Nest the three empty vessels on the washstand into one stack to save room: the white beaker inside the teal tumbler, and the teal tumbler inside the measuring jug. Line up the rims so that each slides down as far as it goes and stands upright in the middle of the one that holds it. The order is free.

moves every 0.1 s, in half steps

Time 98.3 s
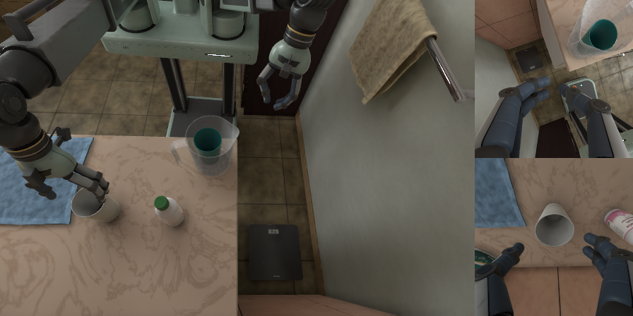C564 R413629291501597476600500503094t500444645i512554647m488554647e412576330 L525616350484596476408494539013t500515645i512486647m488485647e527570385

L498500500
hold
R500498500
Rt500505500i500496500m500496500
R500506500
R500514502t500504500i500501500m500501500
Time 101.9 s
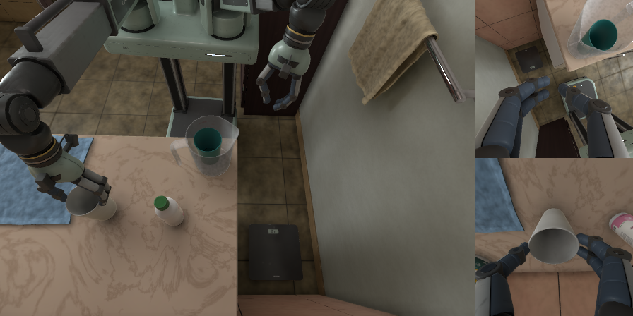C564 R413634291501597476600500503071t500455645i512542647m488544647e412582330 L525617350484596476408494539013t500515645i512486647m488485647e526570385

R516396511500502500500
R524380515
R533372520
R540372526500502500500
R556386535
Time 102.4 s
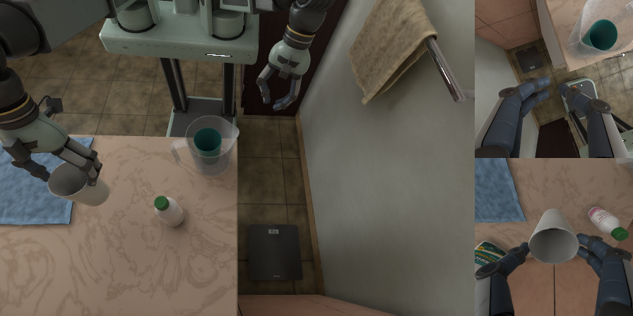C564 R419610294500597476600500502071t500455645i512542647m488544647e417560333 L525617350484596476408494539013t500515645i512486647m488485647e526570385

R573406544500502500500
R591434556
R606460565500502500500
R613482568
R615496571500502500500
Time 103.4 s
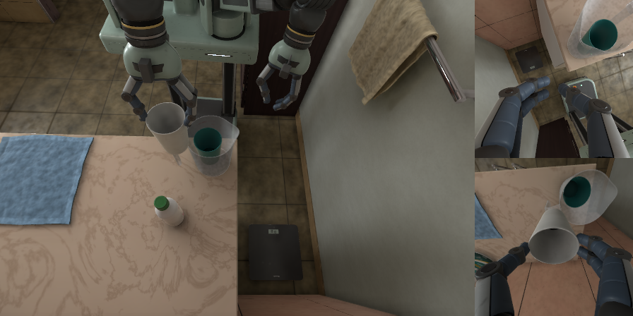C564 R468597324500597476600500499071t500455645i512542647m488544647e457549357 L525617350484596476408494539013t500515645i512486647m488485647e526570385

R601500560
R578500549
R555500535
R527500517
hold
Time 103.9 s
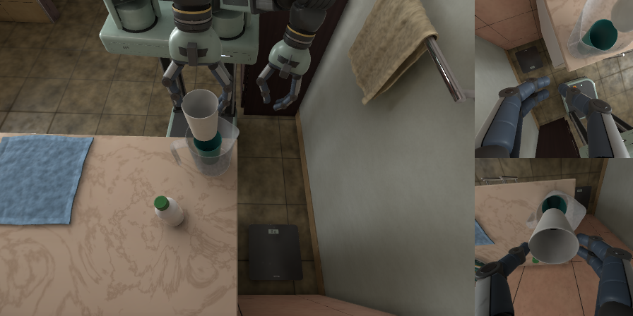C564 R482598332500597475600500498071t500455645i512542647m488544647e470550366 L525617350484596476408494539013t500515645i512486647m488485647e526570385

hold
R498498500
hold
R498498502
R499508506
R502518511
R504540511
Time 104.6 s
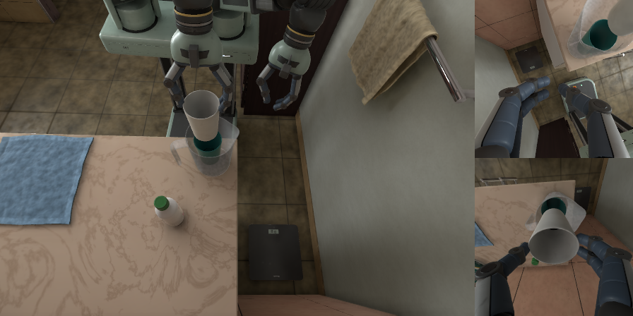C564 R482600333500597476600500498071t500455645i512542647m488544647e471551367 L525617350484596476408494539013t500515645i512486647m488485647e526570385

R502556509502502502500
R499562504
R500558502500500500500
R498550500
R498544500
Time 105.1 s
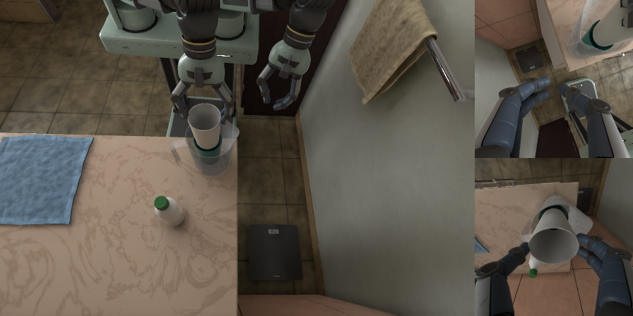C564 R482613334499597476600500498071t500455645i512542647m488544647e471562368 L525617350484596476408494539013t500515645i512486647m488485647e526570385

R498542500500500500500
R500542500
R500542500
R500542500
R500534498
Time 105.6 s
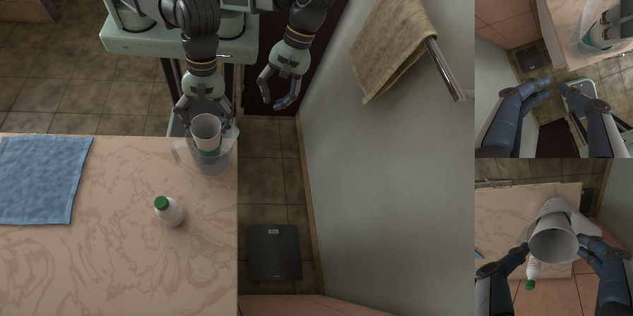C564 R483623334499597476600500498071t500455645i512542647m488544647e471571369 L525617350484596476408494539013t500515645i512486647m488485647e526570385

R503524496
R503516493
R506512491
R507510487
R509512485
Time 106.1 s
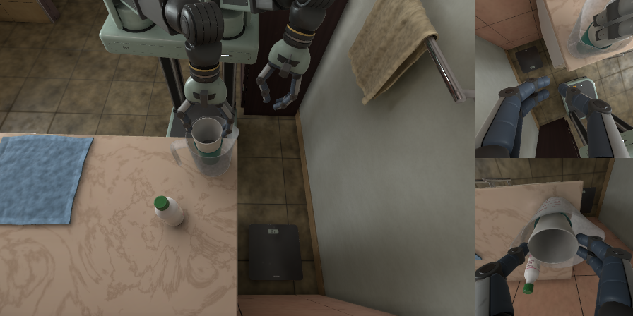C564 R484625333498597476600501498071t500454645i512541646m488543647e472574367 L525616350484596476408494539013t500515645i512486647m488485647e526570385

R509514483
R507506487
R503500494 L498496502
hold
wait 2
R500502498t500506500i500497500m500496500
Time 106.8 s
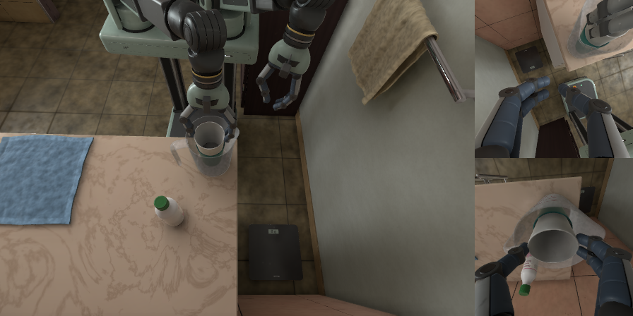C564 R485627331499597476600501498071t500454645i512541646m488543647e473575365 L525616350484596476408494539013t500515645i512486647m488485647e526570385

Rt500501500i500499500m500499500
Rt500498500i500502500m500502500
Rt500497500i500503500m500503500
Ri500503500m500503500
hold
R498492502
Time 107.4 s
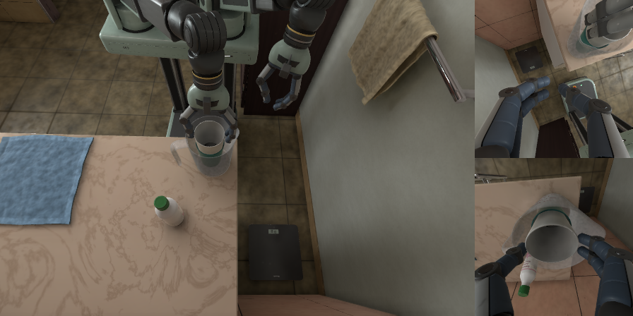C564 R485627330499597476600500498077t500451645i512544646m488546647e473575365 L525616350484596476408494539013t500515645i512486647m488485647e526570385

R498480502
R500464500t500490500i500512500m500510500
R500446500t500479501i500520501m500522500
R500430500t500478501i500524501m500523500
R498416500
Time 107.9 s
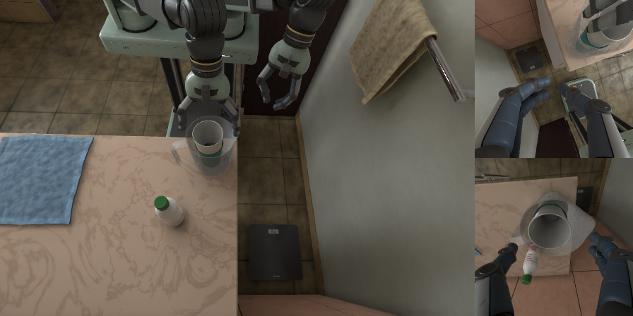C564 R485617330499597476600500498120t500430646i512566648m488568647e473568365 L525616350484596476408494539013t500515645i512486647m488485647e526570385

R498416500t500494500i500512499m500510499
R498432500t500495499
R498456500t500497499
Rt500499499
hold
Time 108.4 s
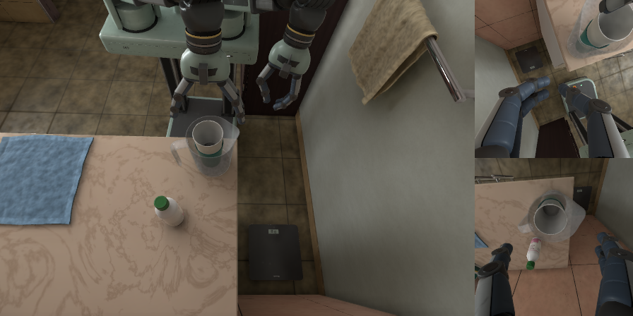C564 R485606330499597476600500498126t500425645i512575647m488575647e474557364 L525616350484596476408494539013t500515645i512486647m488485647e526570385

hold
hold
R498502502502494500500t500510500i500489500m500489500
R498508502504488501500t500513500i500487500m500487500
R496514501507480503500t500512500i500489500m500489500
R496518501509472504500t500508500i500490500m500490500
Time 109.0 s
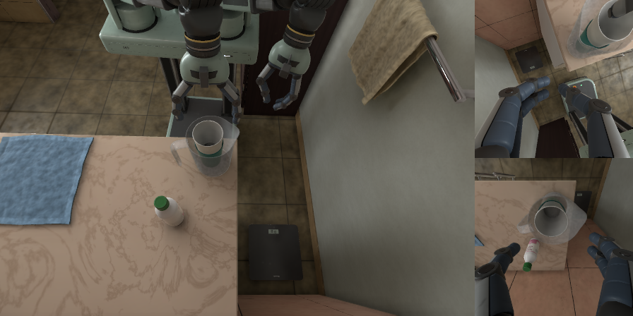C564 R485608331500598479600501506106t500438645i512562647m488562647e473558364 L525616350484596476408494539013t500515645i512486647m488485647e526570385

R496520501509468504500t500506500i500489500m500489500
R494522501509466504500t500505500i500489500m500489500
R494522501511466504500t500506500i500491500m500491500
R496522499511466504500t500507500i500496500m500496500
R496522499512466502500t500503500i500500499m500500499
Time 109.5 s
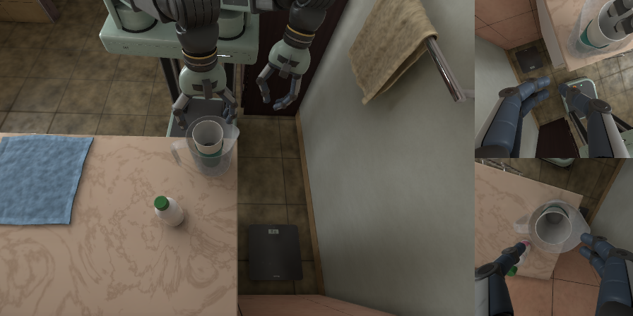C564 R484613331501599487595503532085t500447646i512549647m488549647e472561359 L525616350484596476408494539013t500515645i512486647m488485647e526570385

R496524501512466502500t500500501i500497500m500497500
R496522501511466504500t500501500i500499500m500499500
R496522501511464504500t500500499
R496522501511466504500t500505500i500496500m500496500
R496522501509468504500t500503500i500500499m500500499
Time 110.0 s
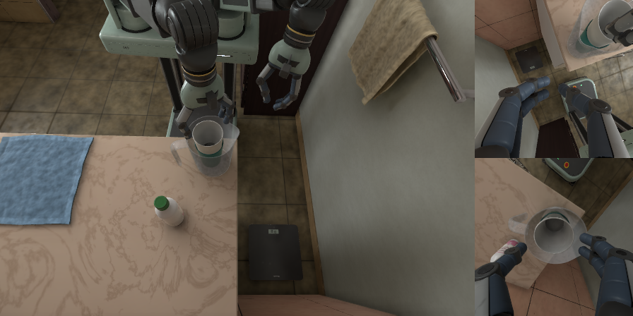C564 R484618331501600495584502554082t500448645i512548647m488548647e472565355 L525616350484596476408494539013t500515645i512486647m488485647e526570385

R496518501507472503500t500504500i500498500m500498500
R498514502506478501500t500501500i500502500m500502500
R498508500504488501500
R498502500
hold
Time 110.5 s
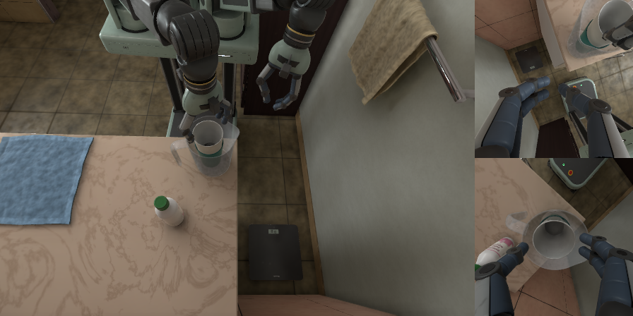C564 R483621331500600500575500566080t500451646i512548647m488548647e472568352 L525616350484596476408494539013t500515645i512486647m488485647e526570385

hold
R498504502
R498512500
R498520500
R498522500
R498520500
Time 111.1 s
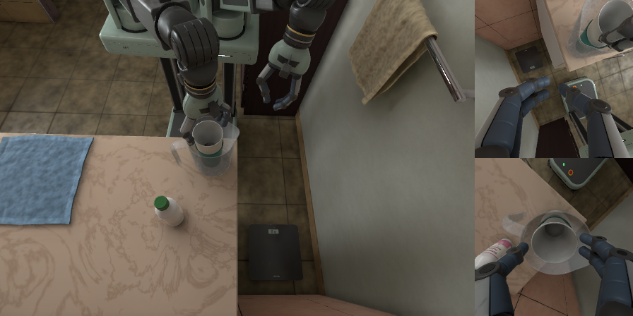C564 R483624331500600500575500566080t500451646i512548647m488548647e472570353 L525616350484596476408494539013t500515645i512486647m488485647e526570385

R500518500
hold
R500510500
Rt500506500i500495500m500495500
hold
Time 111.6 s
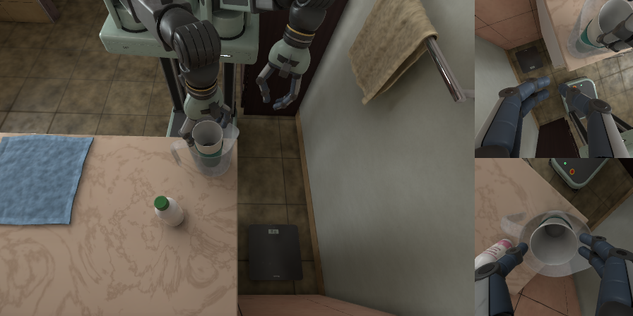C564 R483625331499600499575502566080t500450645i512547647m488547647e472572353 L525616350484596476408494539013t500515645i512486647m488485647e526570385

Ri500495500m500495500
Rt500505500i500497500m500496500
Rt500501500i500498500m500498500
Rt500504500i500496500m500495500
Rt500508500i500493500m500493500
hold
Rt500510500i500492500m500491500
hold
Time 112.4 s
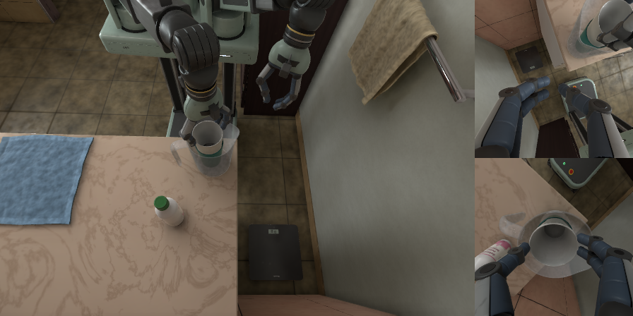C564 R483626331500600499575501566072t500454645i512542647m488543647e472572353 L525616350484596476408494539013t500515645i512486647m488485647e526570385

hold
R498494500
R500488500
R503486496
R505486495
R507490493
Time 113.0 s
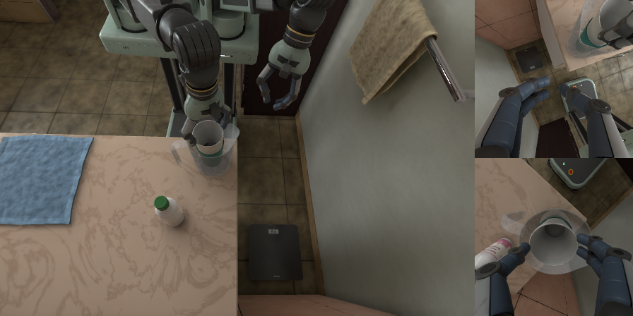C564 R484624331500600500575500566072t500454645i512542647m488543647e472571352 L525616350484596476408494539013t500515645i512486647m488485647e526570385

R509496494
R507502495
R502508498
hold
hold
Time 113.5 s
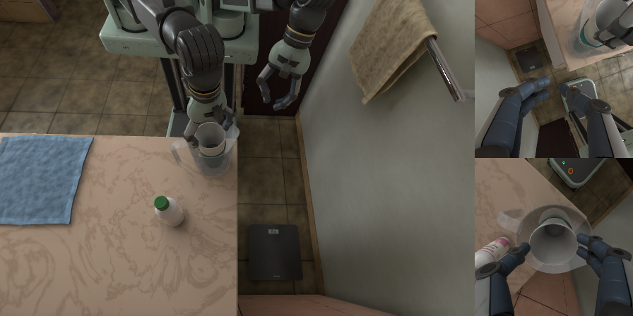C564 R485625330500600500575500566072t500454645i512542647m488543647e473572351 L525616350484596476408494539013t500515645i512486647m488485647e526570385

R498500500
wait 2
Rt500508500i500495500m500494500
Rt500503500i500498500m500498500
Rt500499500i500501500m500501500
Rt500497500i500503500m500503500
Rt500497500i500503500m500503500
hold
Rt500499500
Rt500501500
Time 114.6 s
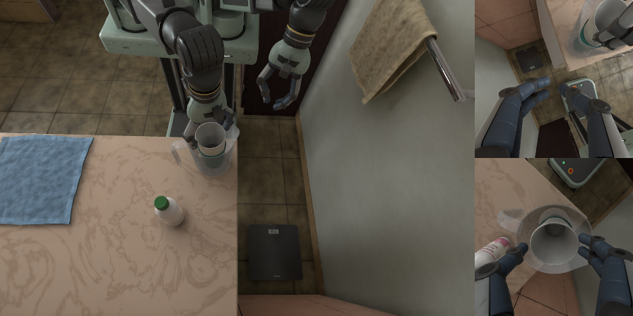C564 R485625330500600500575500566079t500450646i512546647m488546647e473572351 L525616350484596476408494539013t500515645i512486647m488485647e526570385

R498496502t500501500
R498486502
R498474500t500495500i500507500m500506500
R500454500t500482500i500519500m500518500
R500438500t500477501i500527500m500527500
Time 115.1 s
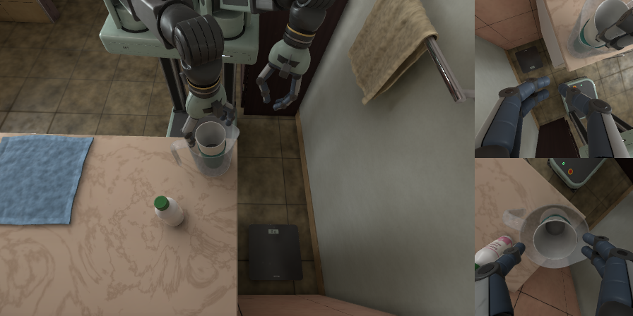C564 R485620330500600500575500566100t500441646i512557648m488557647e473568351 L525616350484596476408494539013t500515645i512486647m488485647e526570385

R500420500t500481500
R498414500t500491500
R498424502t500494498
R498446502t500497499
R498472502t500498500
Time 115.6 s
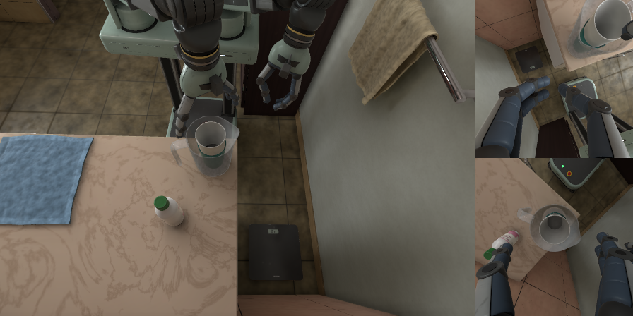C564 R485606330500600500575500566126t500425645i512574647m488574647e474554351 L525616350484596476408494539013t500515645i512486647m488485647e526570385

hold
Rt500501500
hold
hold
hold
